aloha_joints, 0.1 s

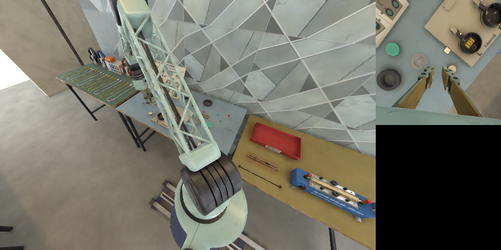R joints 29 53 86 -7 45 126, 770 -445 84, -11 -4 -99, -50 86 2, 26. Torso joints 205. Base. Camera 20 143 792, 34 -57 -75, -86 -52 0
[0.506, 0.928, 1.501, -0.130, 0.792, 2.201, 0.15, 0.205, 0.000, 0.000, 0.000]

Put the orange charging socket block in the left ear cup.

[0.470, 0.996, 1.349, -0.189, 0.861, 2.076, 0.15, 0.205, 0.000, 0.000, 0.000]
